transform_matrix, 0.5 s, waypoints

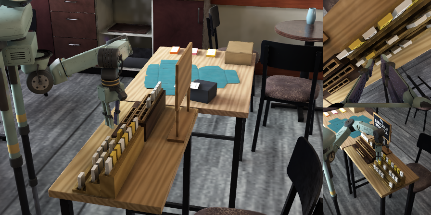R 508 -330 140, 1 0 -100, -87 -50 -1, 19. Base. Camera 438 -1716 852, 16 89 -43, 98 -18 0
matrix: 0.495 -0.869 0.006 0.508 -0.869 -0.495 0.001 -0.330 0.002 -0.006 -1.000 0.140; gripper: 0.019
base: 0.000 0.000 0.000

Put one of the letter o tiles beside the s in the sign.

matrix: -0.244 -0.970 -0.003 0.449 -0.970 0.244 -0.003 -0.402 0.003 0.002 -1.000 0.118
